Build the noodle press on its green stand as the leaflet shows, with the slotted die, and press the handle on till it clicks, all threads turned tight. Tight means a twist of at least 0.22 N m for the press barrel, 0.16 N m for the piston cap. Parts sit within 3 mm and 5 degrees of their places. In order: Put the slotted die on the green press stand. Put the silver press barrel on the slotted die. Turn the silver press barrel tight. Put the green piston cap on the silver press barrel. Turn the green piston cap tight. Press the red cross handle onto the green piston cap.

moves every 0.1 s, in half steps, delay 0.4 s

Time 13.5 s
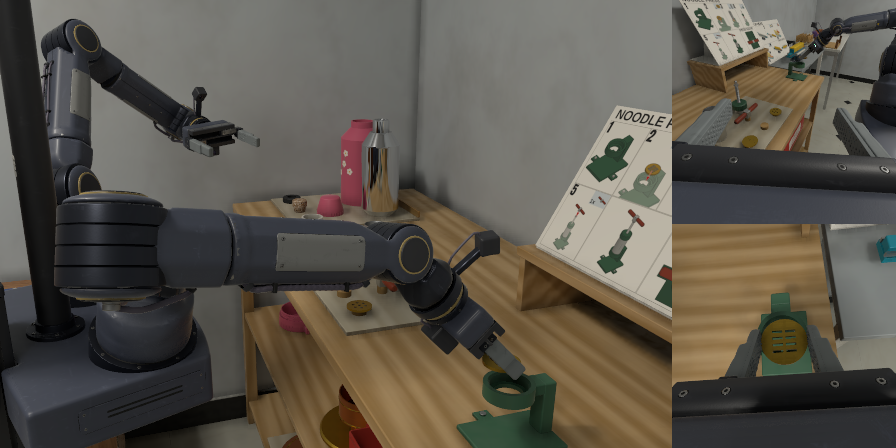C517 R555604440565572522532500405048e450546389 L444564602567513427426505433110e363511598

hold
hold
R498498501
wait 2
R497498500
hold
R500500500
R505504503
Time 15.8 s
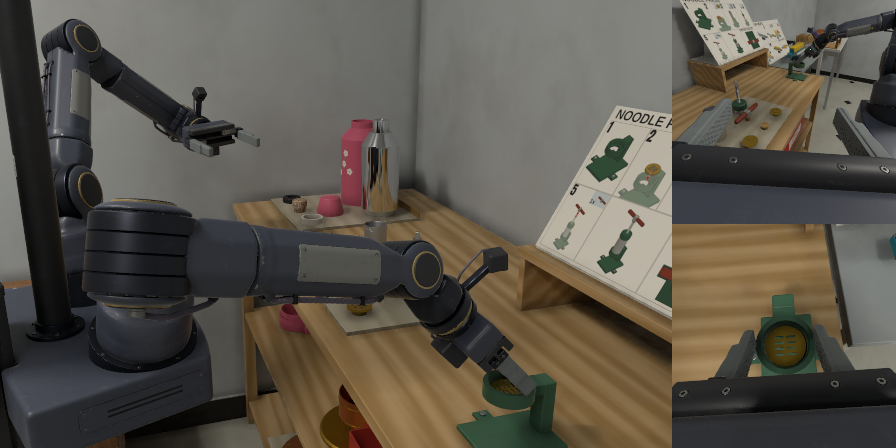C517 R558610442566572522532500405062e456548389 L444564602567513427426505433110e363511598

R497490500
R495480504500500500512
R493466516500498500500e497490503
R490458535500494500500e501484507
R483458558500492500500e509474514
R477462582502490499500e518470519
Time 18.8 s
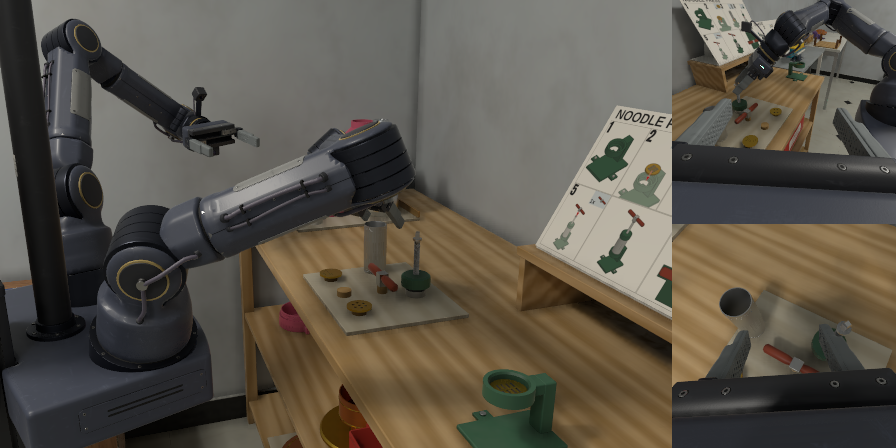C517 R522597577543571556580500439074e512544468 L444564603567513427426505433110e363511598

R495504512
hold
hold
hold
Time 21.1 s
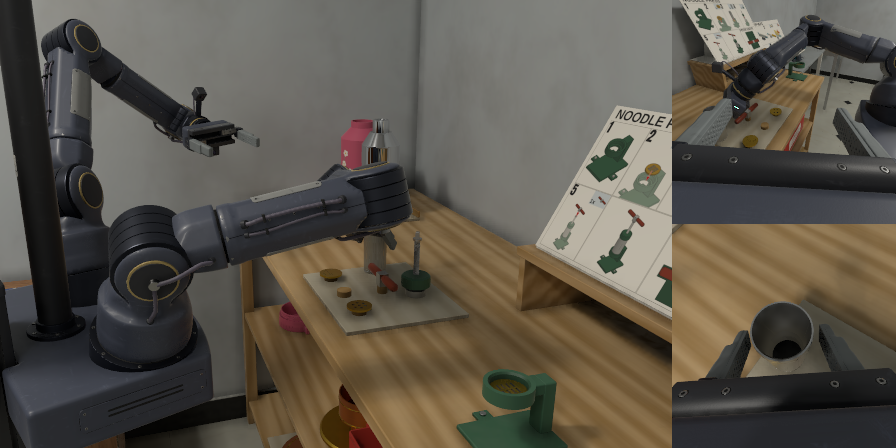C517 R522618597539570559584500445074e514561487 L444564603567513427426505433110e363511598

hold
hold
hold
hold
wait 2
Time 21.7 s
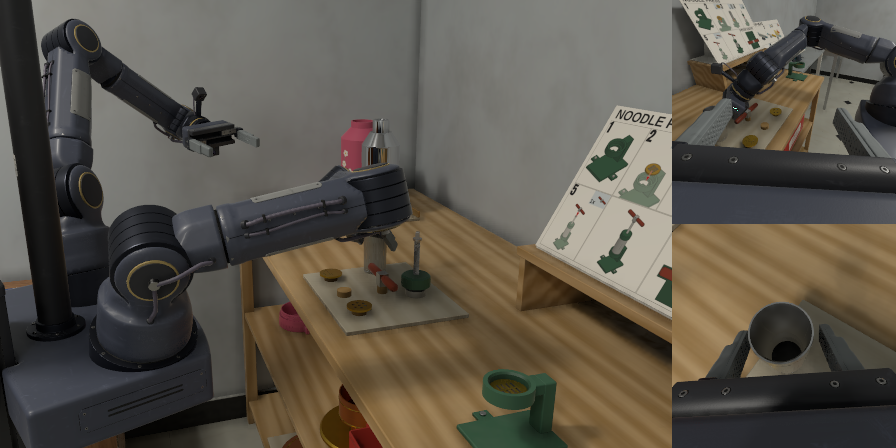C517 R522618597539570559584500445062e514561487 L444564603567513427426505433110e363511598

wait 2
R499490496
R499478496500502500500
R501456492500506500500
R503436485501510502500
R505416472503514500500
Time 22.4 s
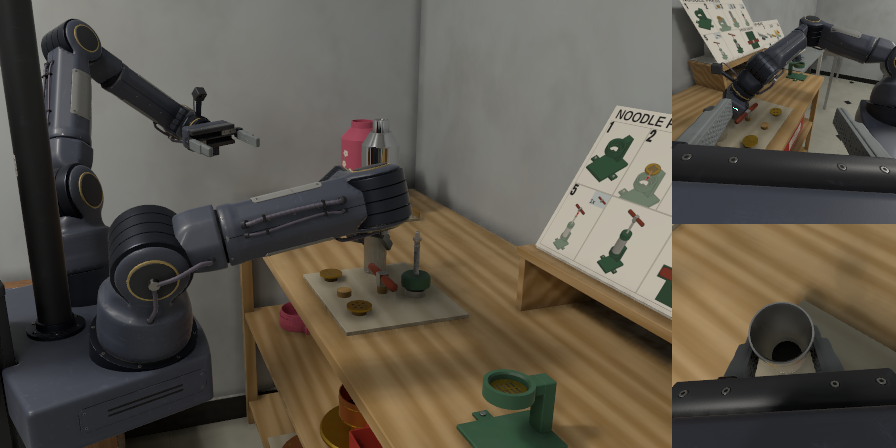C517 R522617597539571559584500445049e514561487 L444564603567513427426505433110e363511598

R509410458502516499500
R515410443500518500500e490446459
R519416429500520500500e489450449
R523426415500522500500e487450438
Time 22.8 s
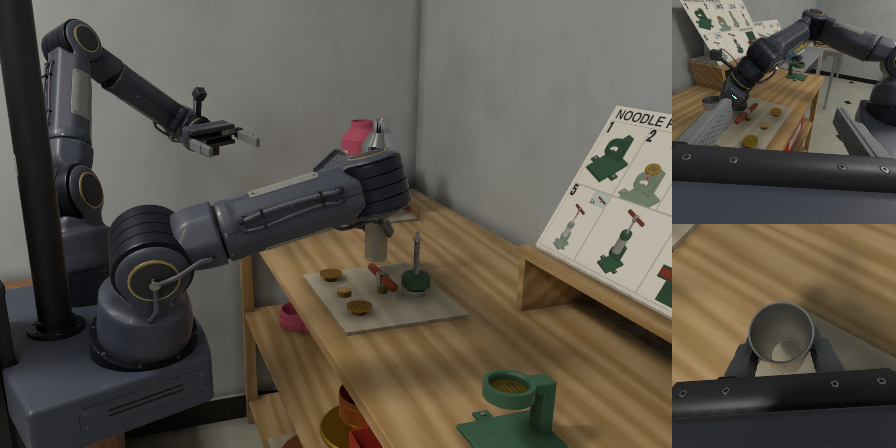C517 R523605594543570557580501439049e513553484 L444564603567513426426505433110e363511598

R523436408500522500500e483452433
R525446401499522498500e480456426
R525450396499522498500
R527458395500520500500
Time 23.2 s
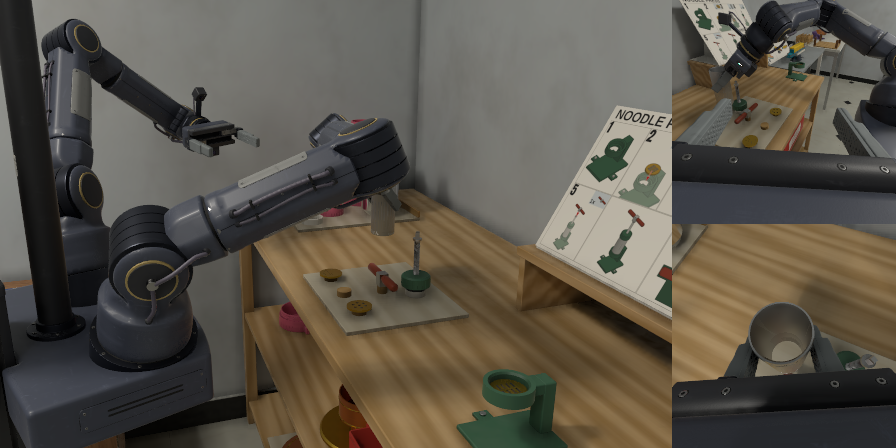C517 R527587580551570550570501428049e510541473 L444564603567513426426505433110e363511598

R527464389500522500500
R527470389500522500500e461470418
R527474389500522500500e456474419
R527480386500522500500e449474420
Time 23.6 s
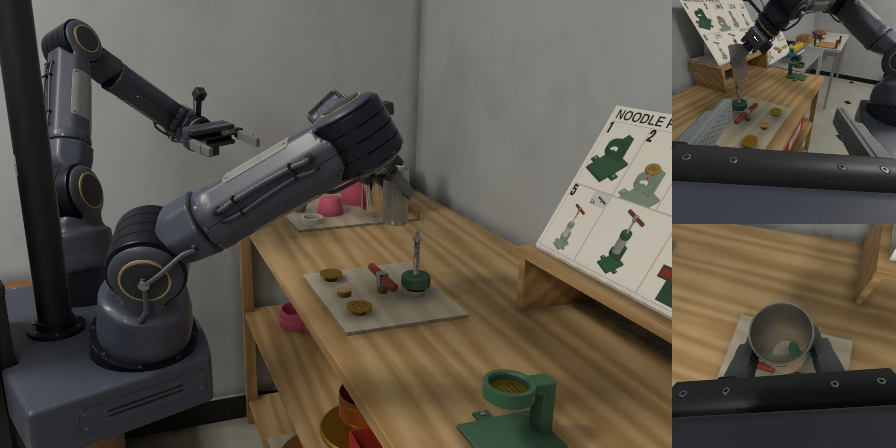C517 R533577558558570541558500418049e504531456 L444564603567513426426505433110e363511598

R526482387500520500500e444476427
R527486389500520500500e442482431
R527490389500522500500e445488437
R527494389500522500500e444494440
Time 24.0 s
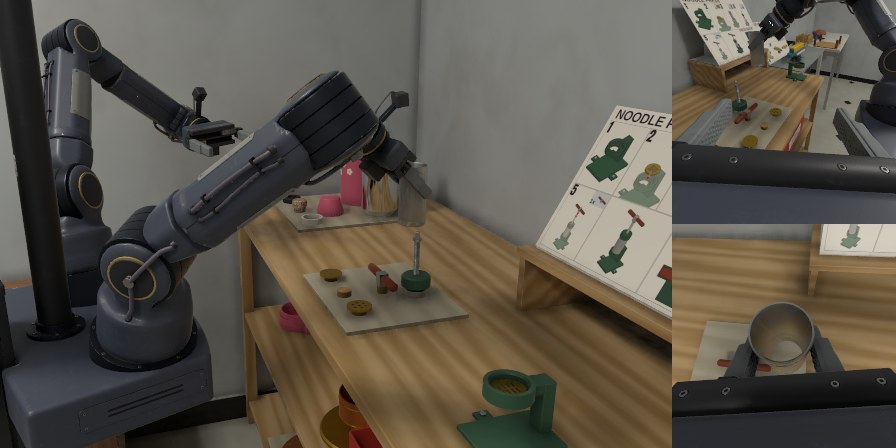C517 R538572534564570532544501410049e494524438 L444564603567513426426505433110e363511598

R524496389499520498500e449502441
R525500386499520498500
R524504389500522500500
R524508389500522500500
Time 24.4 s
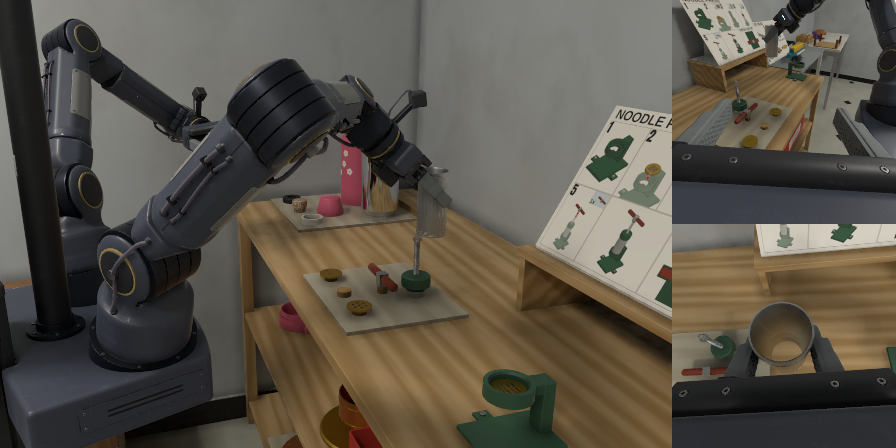C517 R544570511568570522530501405049e482521423 L444564603567513426426505433110e363511598

R526510390500520500500
R524516391500520500500
R522520396499520498500
R519526398499520498500
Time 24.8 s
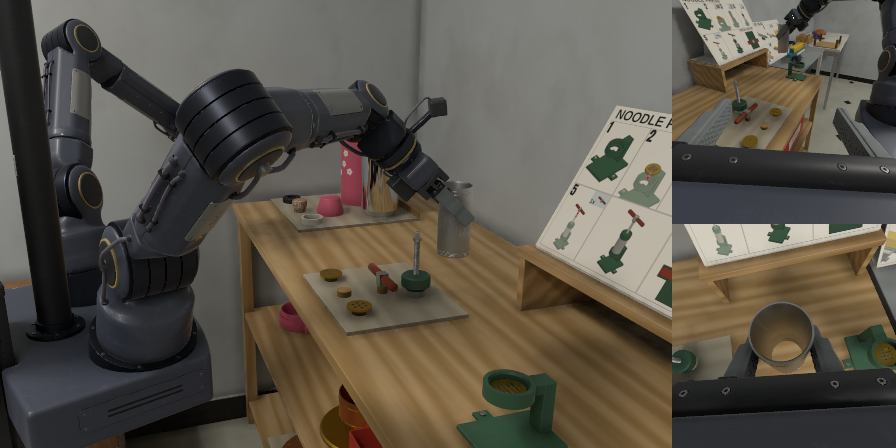C517 R550571486570570511515501401049e472525411 L444564603567513426426505433110e363511598

R520534400500522500500
R518544407500520500500
R516554413500520500500e490530475
R512558430500518500500
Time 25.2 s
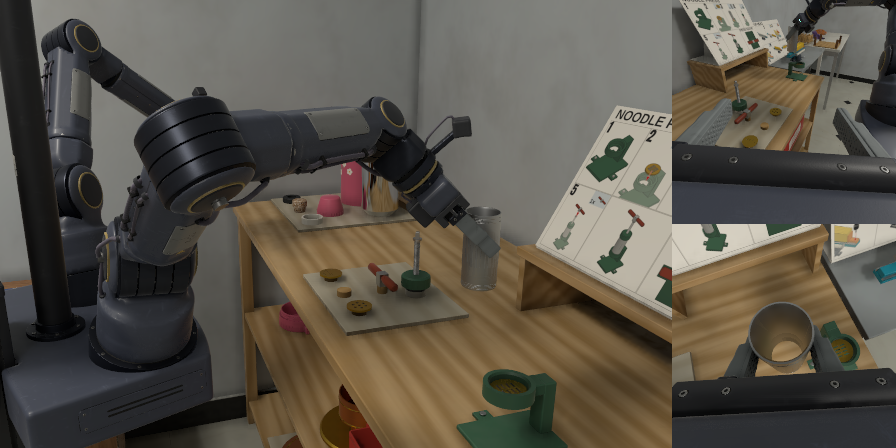C517 R555576463571570500500500400049e464530402 L444564602567513426426505433110e363511598

R507554450499516498500
R503540472499510498500
R500526487500506500500
R498512494
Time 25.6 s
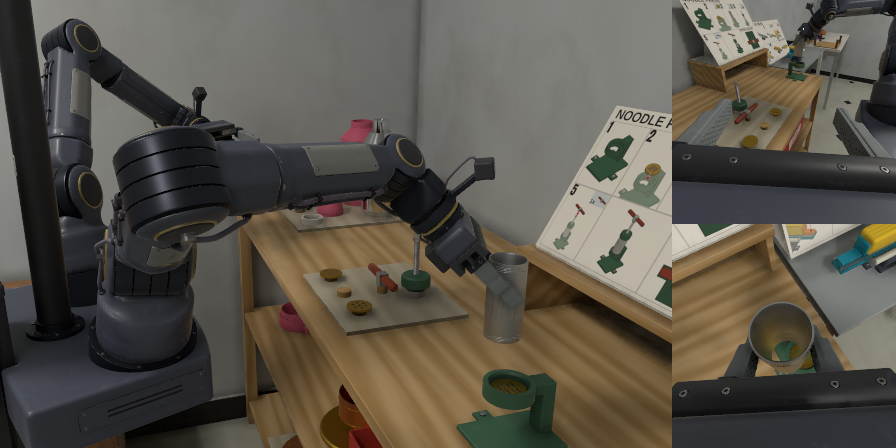C517 R559588445570571490485500401049e462536397 L444564602567513427426505433110e363511598

hold
hold
hold
hold
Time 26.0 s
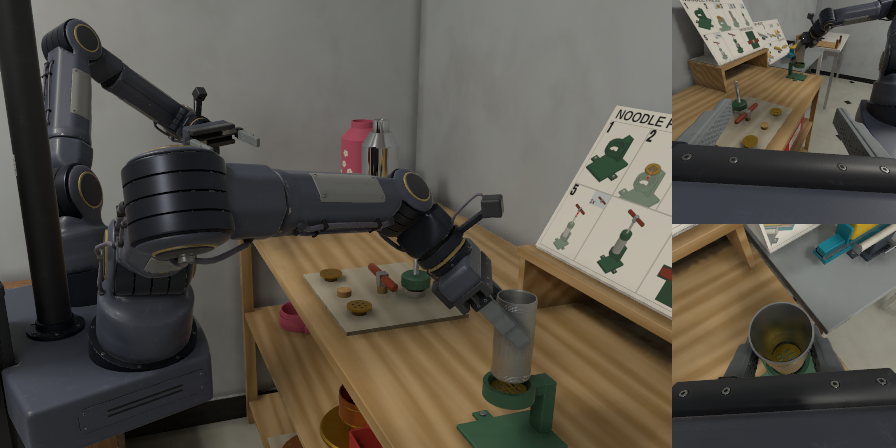C517 R560595441570570486480500402049e463538396 L444564602567513427426505433110e363511598

hold
R496496501
hold
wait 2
R498498501
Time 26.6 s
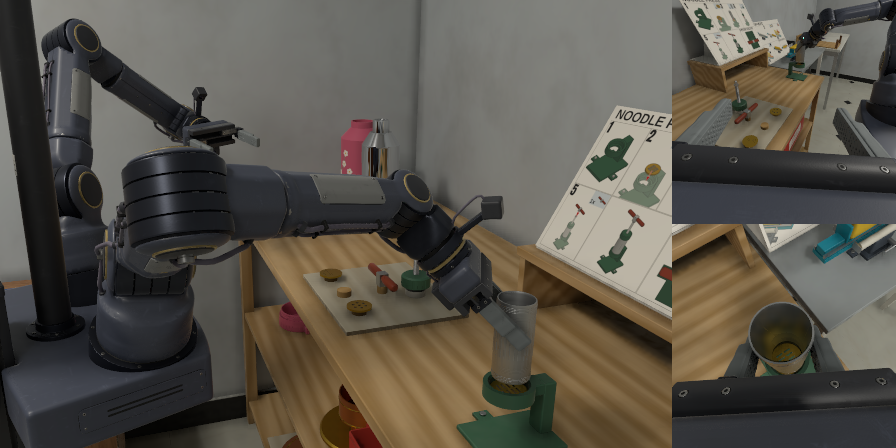C517 R560595441570570486480500402049e463538396 L444564602567513427426505433110e363511598

R498502501
R498506501
R497506500500500497500
R497506500
R496506498
R497506500
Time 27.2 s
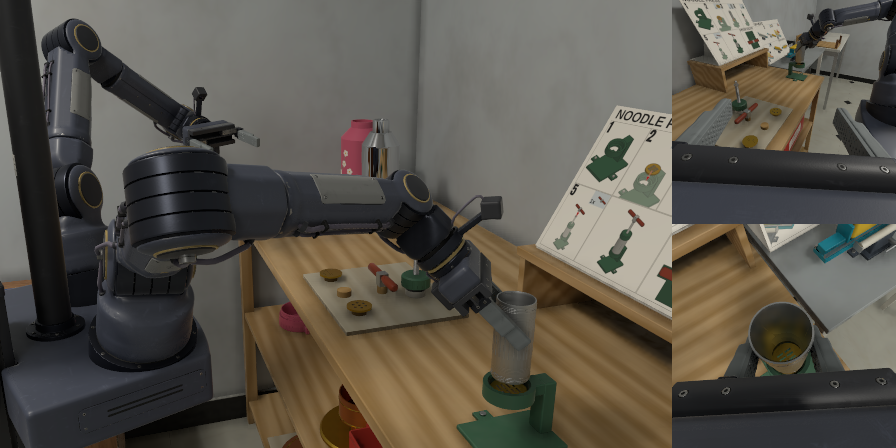C517 R560595441570570486480500402049e464539396 L444564602567513427426505433110e363511598

R497506500
R497506500
R497496500
hold
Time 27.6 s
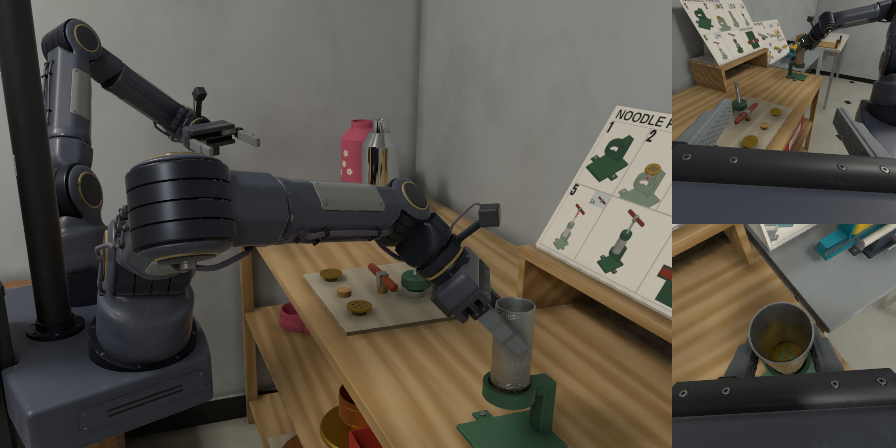C517 R560598441570570486480500402049e464540396 L444564602567513427426505433110e363511598

hold
hold
hold
hold
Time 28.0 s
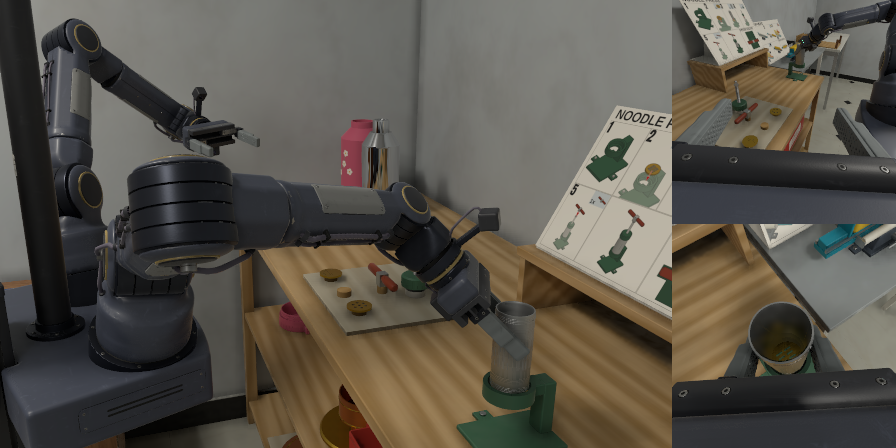C517 R560598441570570486480500402049e464540396 L444564602567513427426505433110e363511598

R498498501500500500517
hold
hold
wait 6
R497498500501494502500
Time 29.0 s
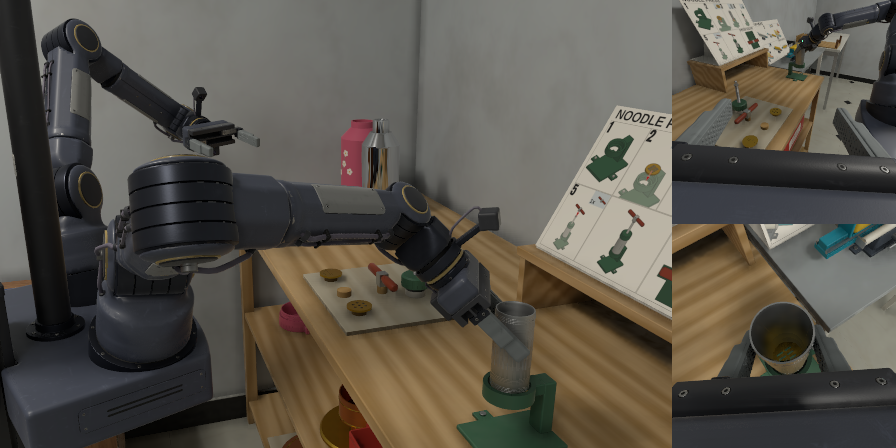C517 R560598441570570486480500402066e464540396 L444564602567513427426505433110e363511598

R498498501501484504500
R498500501499468508503
R495500504499452511500e471520480
R495498504499440514500
R497498505497434515500e491564471
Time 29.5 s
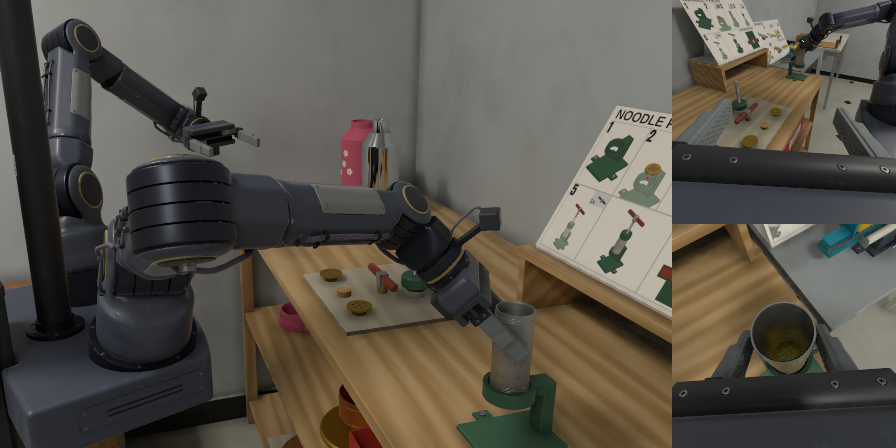C517 R560598442570571490485500401066e463540395 L444564602567513427426505433110e363511598

R497500505494430515500e512582474
R494502505493424516500
R492500506489420515500
R491500505487418513500
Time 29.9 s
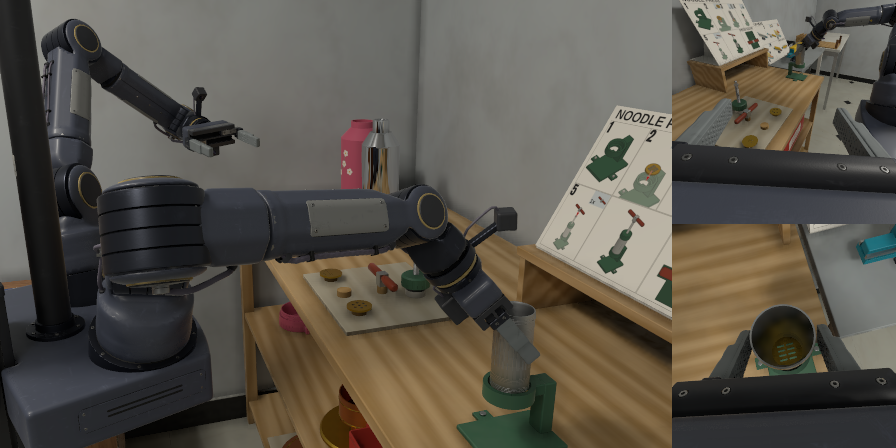C517 R559598443561578516526499403069e459548390 L444564602567513427426505433110e363511598

R490500503485418513500
R491498502482418510500
R493498501481418505500
R493500498480420504500e562504540
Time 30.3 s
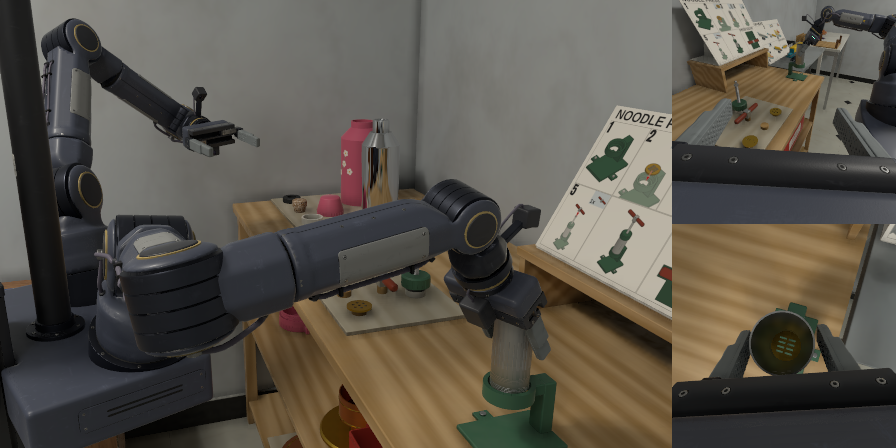C517 R558599444535585539575500434069e467561390 L444564602567513427426505433110e363511598

R492498496478418502500
R492498496480420498500
R495498497481420495490e535466539
R496498495481420493500e525450536
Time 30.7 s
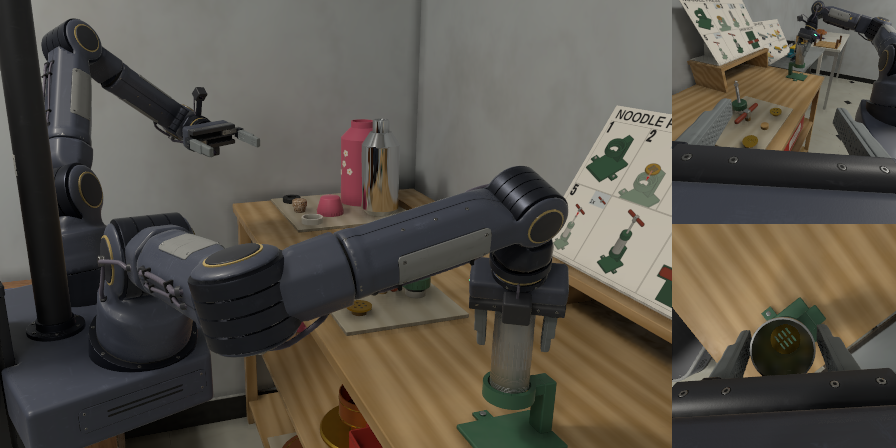C517 R557599444505592539599499490069e482562398 L444564602567513427426505433110e363511598

R496496495483420488500e517452530
R496496495484418487500
R499498496486420486500
R500496497489420483500
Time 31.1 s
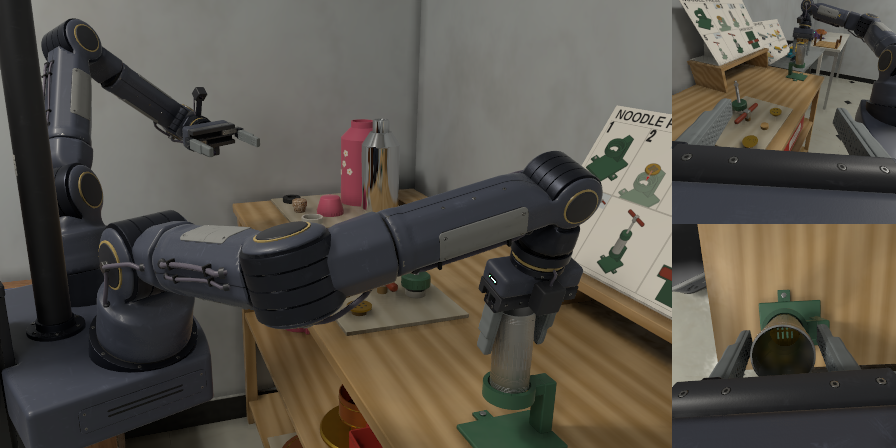C517 R556599443488597523588499548069e490556406 L444564602567513427426505433110e363511598

R500496497493424482500
R500496497494430484500
R500498497497442487500
R500498500498460491500
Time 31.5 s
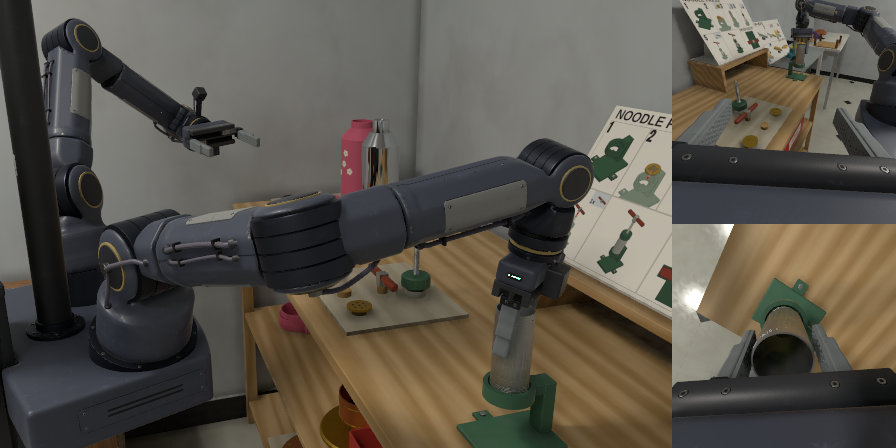C517 R556599442490599505544499590059e491552408 L444564602567513427426505433110e363511598

R497498500498478494500
R498498501500490497500
hold
hold
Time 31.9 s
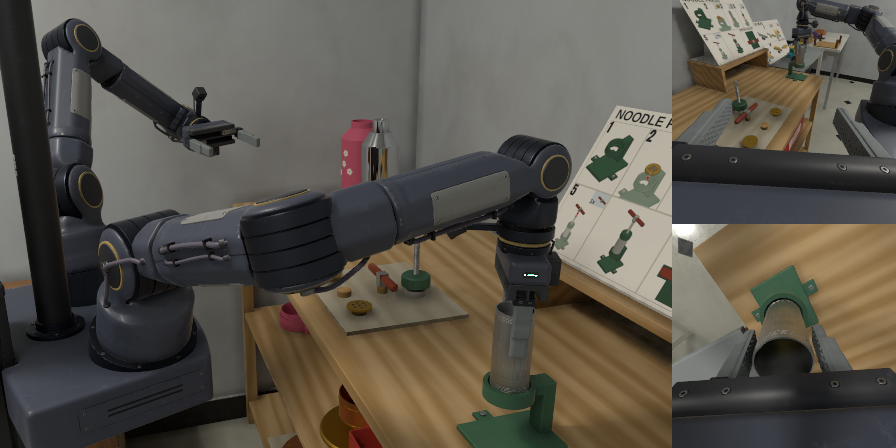C517 R557598442499600500502500600059e488551406 L444564602567513427426505433110e363511598

R499498498
R497496497500500500482
hold
hold
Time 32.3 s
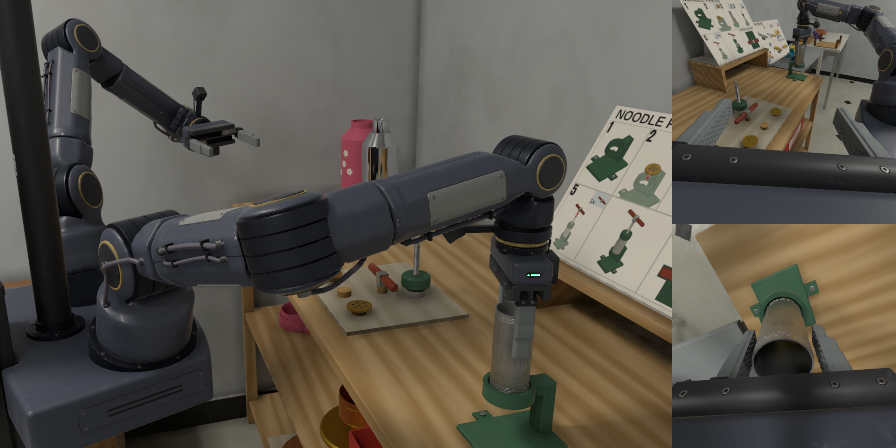C517 R557598442500600500498500600059e488551406 L444564602567513427426505433110e363511598

hold
hold
hold
hold
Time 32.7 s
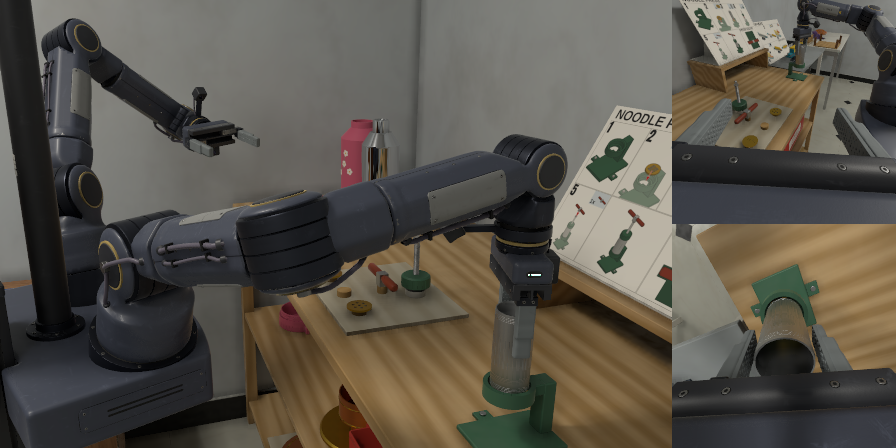C517 R557598442500600500497500600059e488551406 L444564602567513427426505433110e363511598

hold
R499500498499548498500
R499500498499598498500
R499500498500616500500
R499500498500614500500e498488504
R499500498500616500500
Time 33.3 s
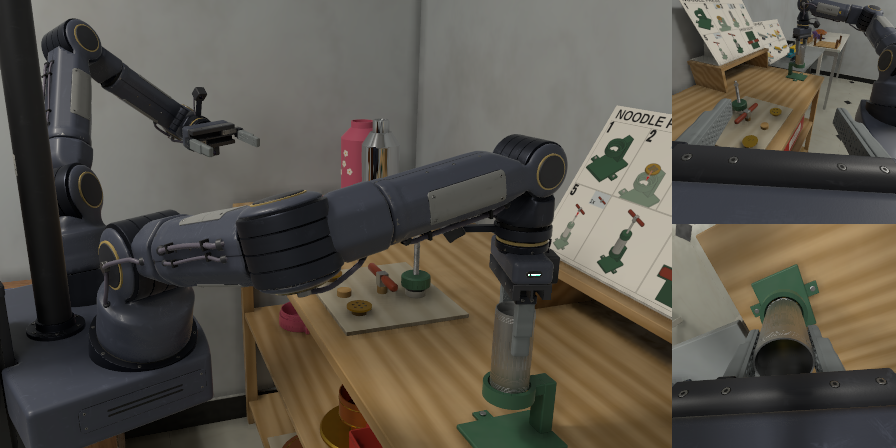C517 R557598442500600500502500600050e488550406 L444564602567513427426505433110e363511598

R499500498500614500500
R499500498500614500500
R499500498500614500500
R499500498500614500500e498486507
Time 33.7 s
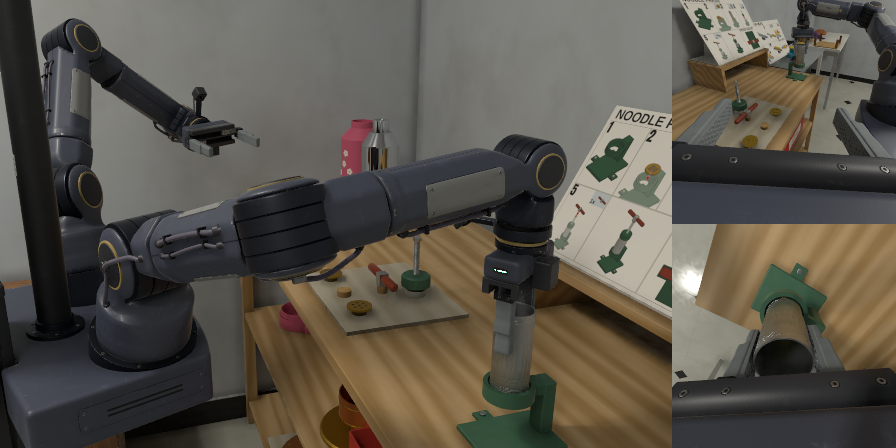C517 R557598442500600500577500564050e487547407 L444564602567513427426505433110e363511598

R499500498500618500500
R499500498500616500500
R499500498500614500500
R499500498500616500500
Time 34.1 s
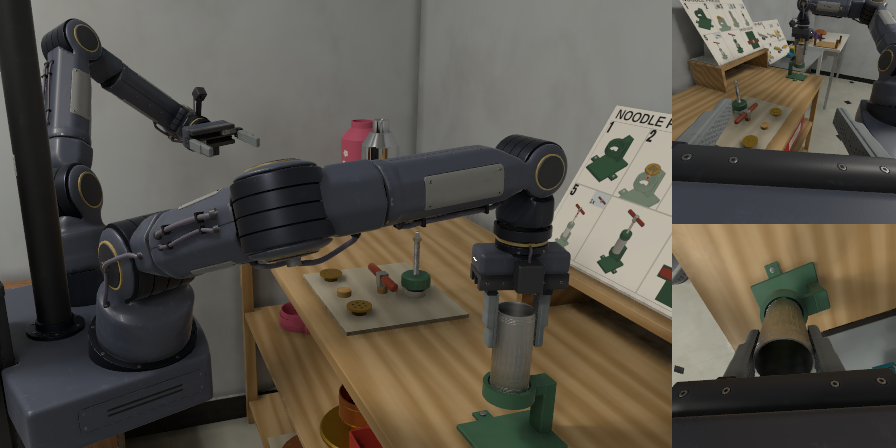C517 R557598442500600500599500484050e486542409 L444564602567513427426505433110e363511598

R499500498502618499500e496482508
R499500498502614499500
R499500498502614499500
R499500498502618499500
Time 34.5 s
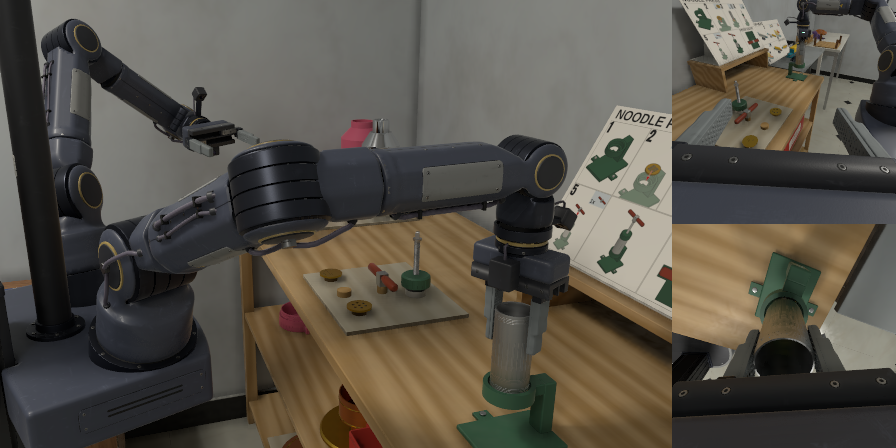C517 R557598442499600500551500414050e485537411 L444564602567513427426505433110e363511598

R499500498502616499500
R499500498502614499500e496482511
R499500498502614499500
R499500498500616497500
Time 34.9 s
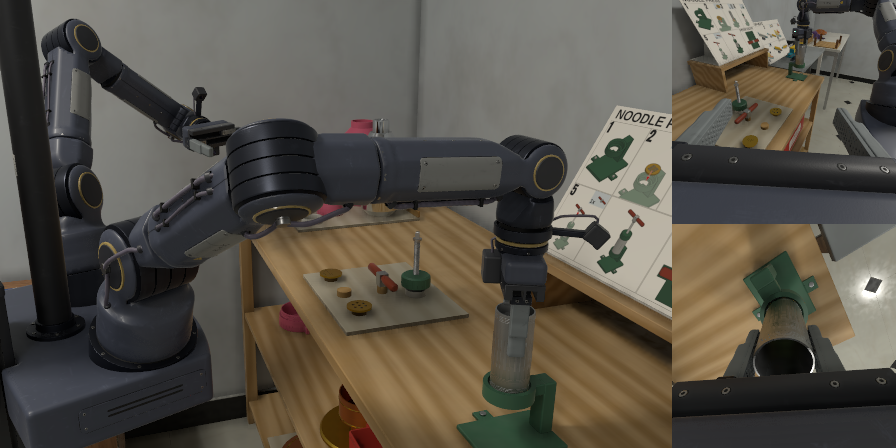C517 R557598442500600500466500406050e484532414 L444564603567513427426505433110e363511598

R499500498499616498500
R500500497499616498500e497482515
R500500497499618498500
R499500498499616498500
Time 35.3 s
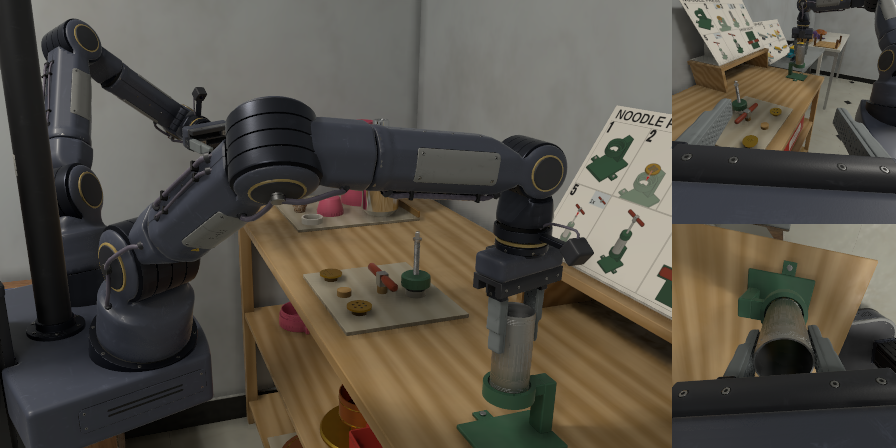C517 R557598442500600500407500464050e483528417 L444564602567513427426505433110e363511598

R497500497499606498510
R497500497499568498509
hold
R497498497499504498500
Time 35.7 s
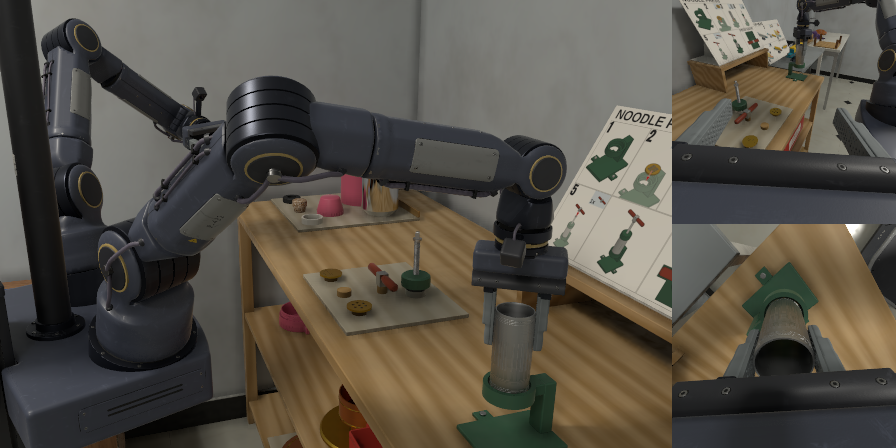C517 R557599442500600500413500549050e483524421 L444564602567513427426505433110e363511598

hold
R498498501
hold
hold
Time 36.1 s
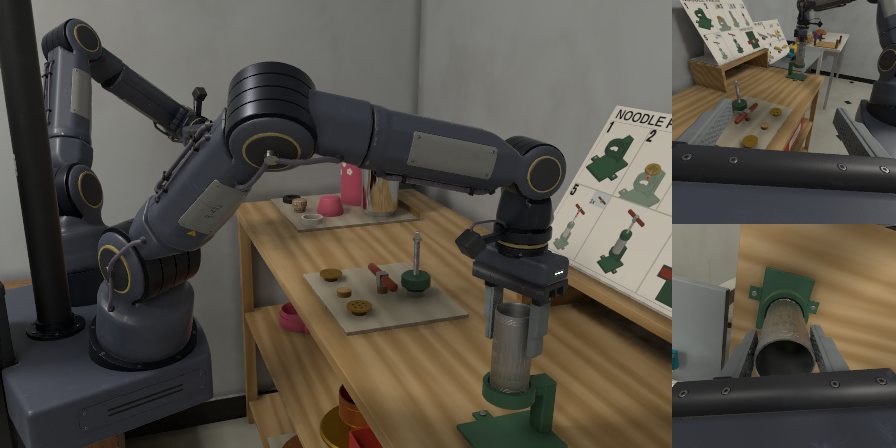C517 R557599441500600500439500580060e482522423 L444564602567513427426505433110e363511598

hold
hold
hold
R500498500500452500500e503514487
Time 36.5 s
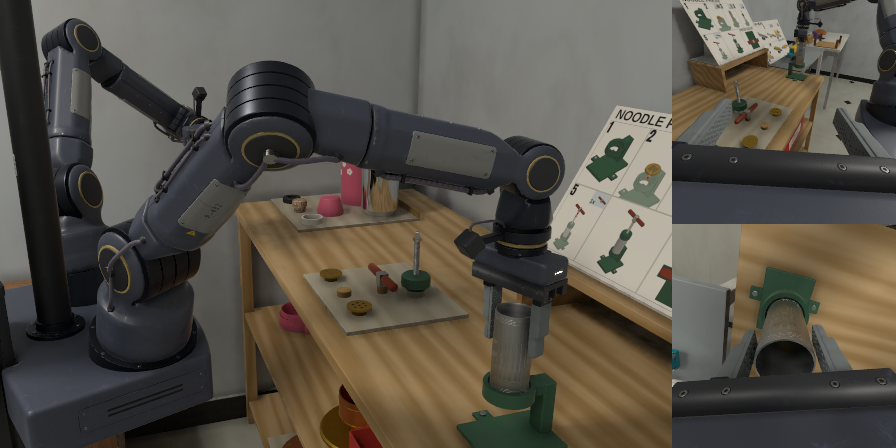C517 R557599442501600500439501580059e482522423 L444564602567513427426505433110e363511598

R500498500501406502500
R499498498501390502500
R497498500500388500500
R497498500499388498500e503520482
R498498501499390498500
R499500498500390500500
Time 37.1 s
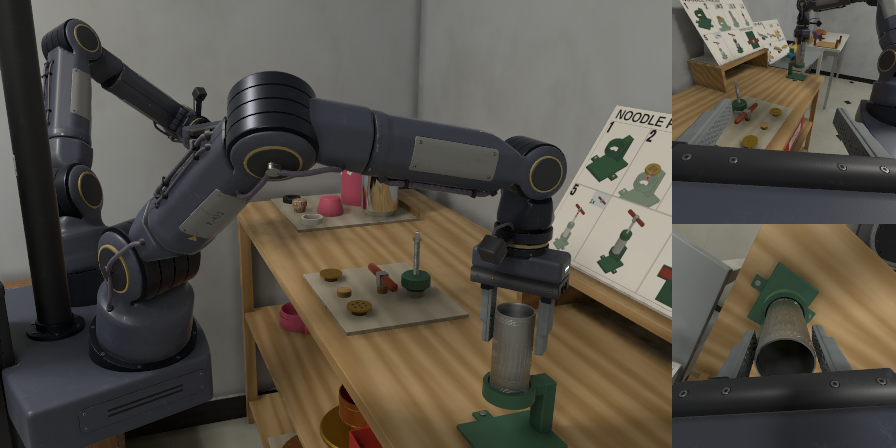C517 R557599442500600501407500536059e483525420 L444564602567513427426505433110e363511598

R497500500500388500500
R497498500500390500500
R497498500500390500500e507526484
R499498498500390500500
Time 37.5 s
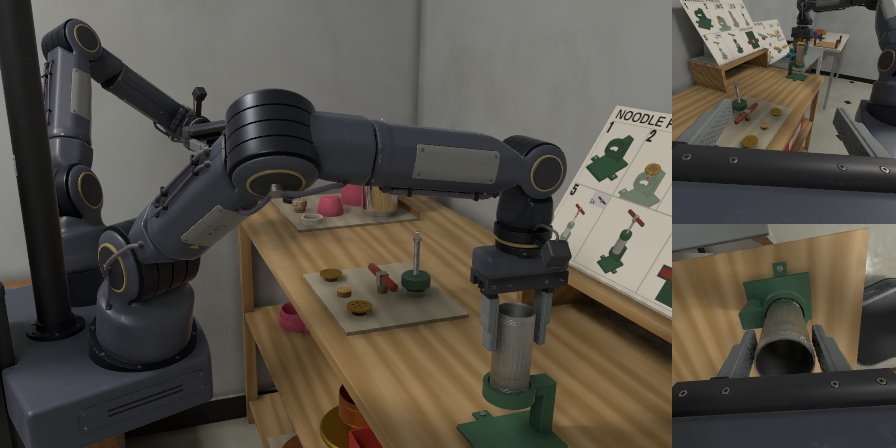C517 R557599442500600500411500454059e484529416 L444564602567513427426505433110e363511598

R499500498500392500500
R498498501499390498500
R498498501500390500500
R497498500500388500500e505526488
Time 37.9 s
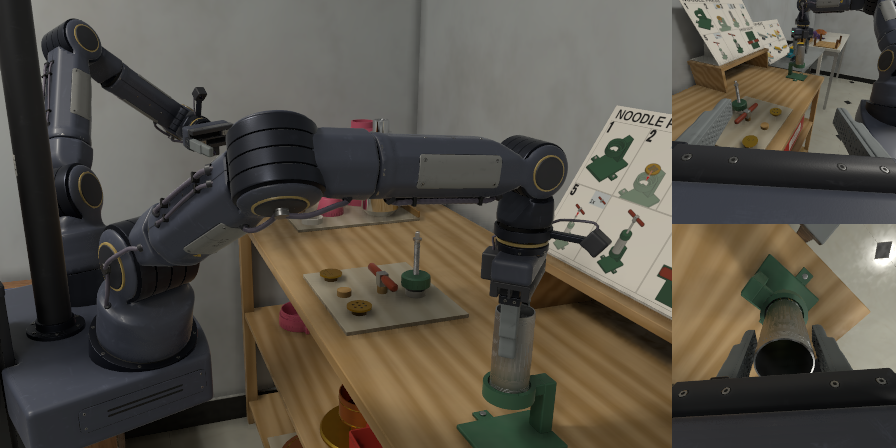C517 R557599442500600500474500403059e484534413 L444564602567513427426505433110e363511598

R499500498500388500500
R499498498500392500500
R497498500500390500500
R497498500500390500500
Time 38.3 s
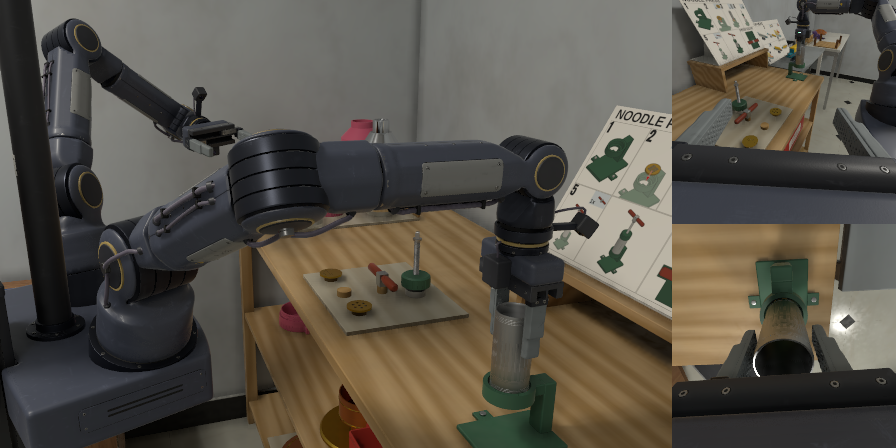C517 R557599442500600500555500416059e485539410 L444564602567513427426505433110e363511598

R497498500500388500500e508526491
R498498501500392500500
R497500500500396500482
R497498500500434500500
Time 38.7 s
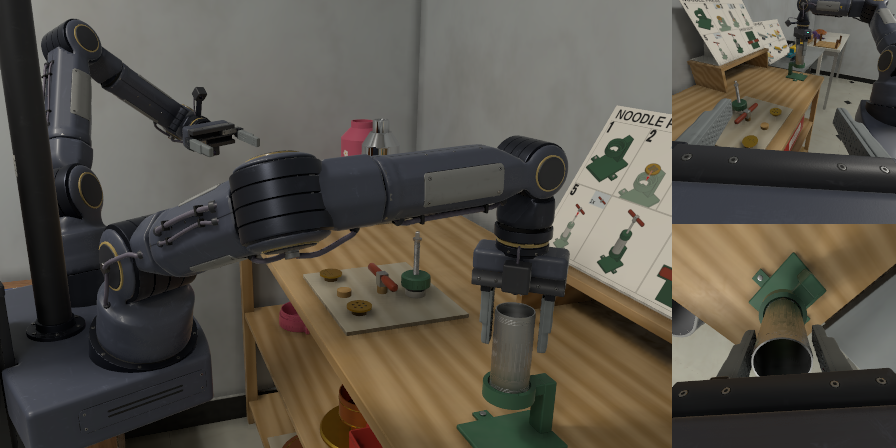C517 R557599442500600500599500485059e486543409 L444564602567513427426505433110e363511598

R497498500500478500500
hold
hold
hold
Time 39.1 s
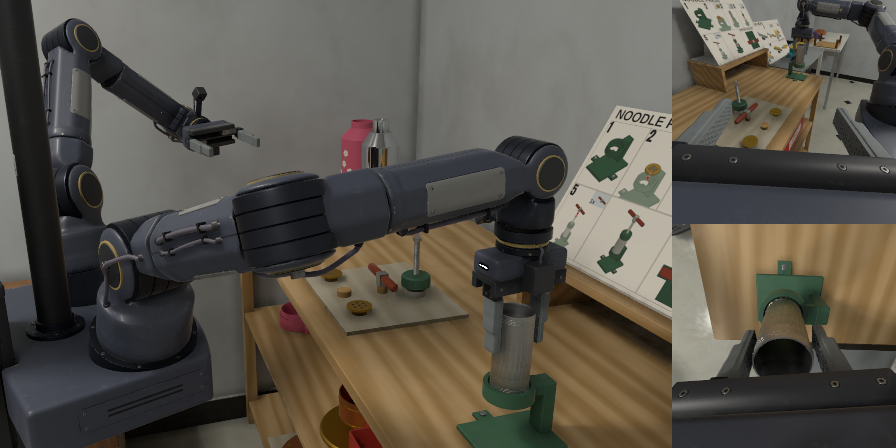C517 R557599442500600500587500550059e487547407 L444564602567513427426505433110e363511598

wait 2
R498500501500546500500
R498500501500594500500
R498500501500612500500
R498500501500610500500e497486505
R500500500500610500500
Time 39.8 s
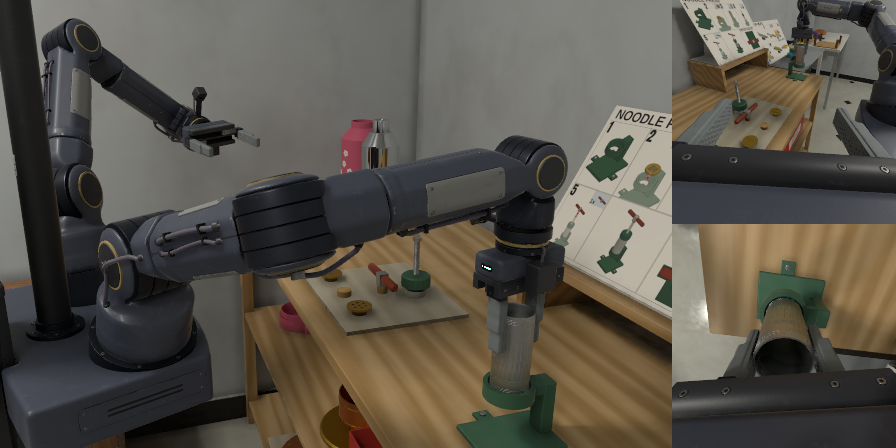C517 R557599442500600500591500540049e487546407 L444564602567513427426505433110e363511598

R500500500500612500500
R500500500500612500500
R500502500500612500500
R500502500500612500500e498484510
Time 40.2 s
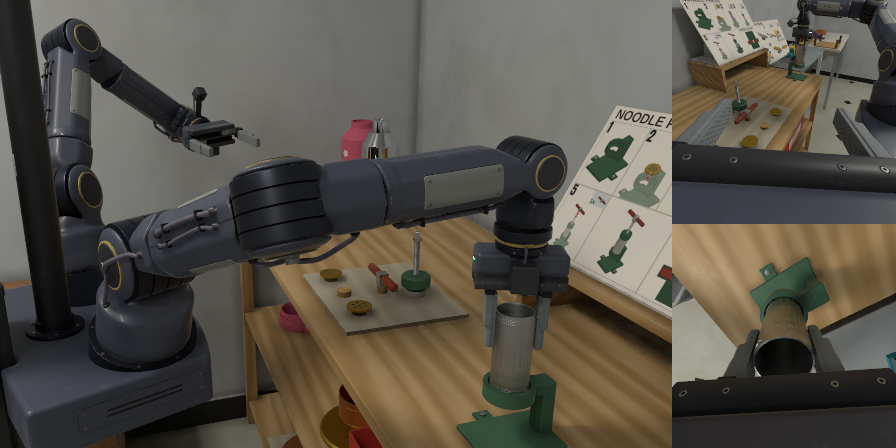C517 R557599442500600500595500469049e486542409 L444564602567513427426505433110e363511598

R500500500500612500500
R500500500500610500500
R502500499500610500500
R502500499500612500500e499484511
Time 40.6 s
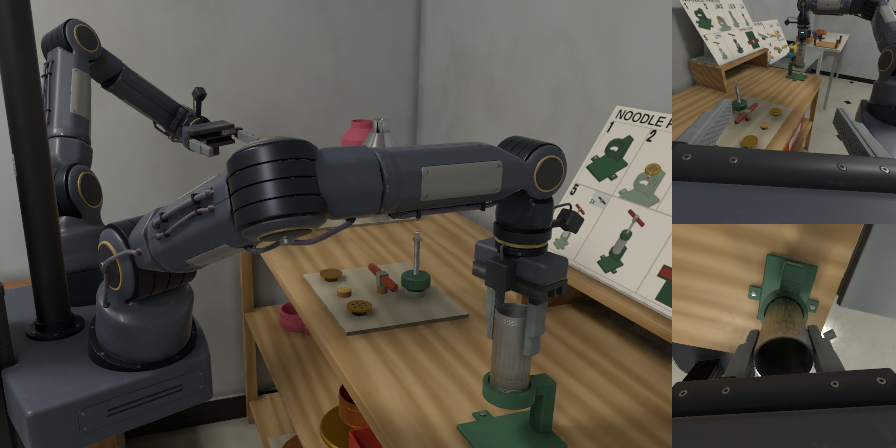C517 R556599442500600500540500409049e485537411 L444564602567513427426505433110e363511598

R502500499500612500500
R502500499500612500500
R502500499500612500500
R500500497500610500500
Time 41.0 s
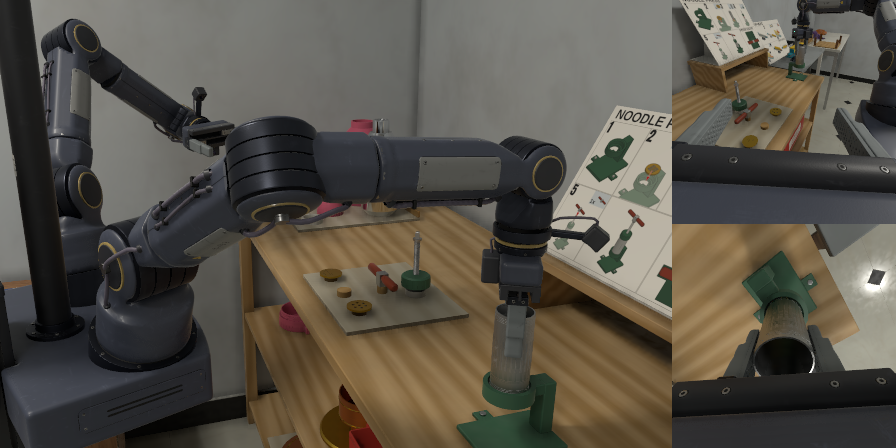C517 R557599442500600500459500409049e484533414 L444564603567513427426505433110e363511598

R500500497500610500500e497486513
R500500497500612500500
R500500497500612500500
R499500498500612500500
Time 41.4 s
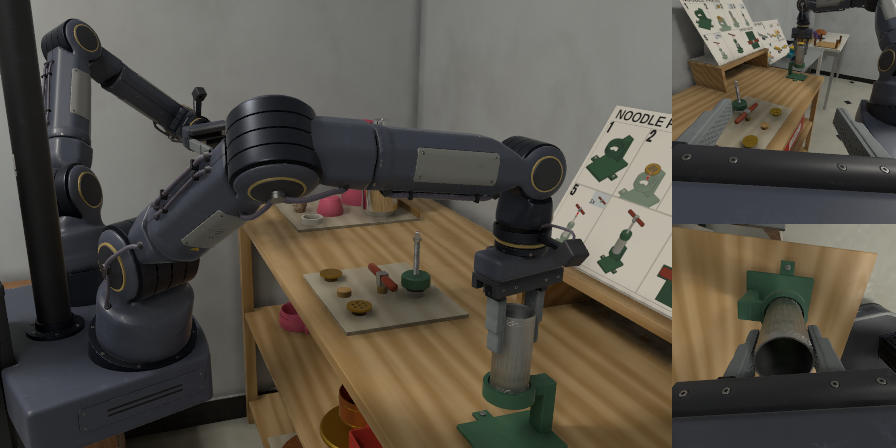C517 R557599442500600500405500469049e484528417 L444564603567513427426505433110e363511598

R499500498500602500510
R499500498500564500500
R499500498500522500500
hold
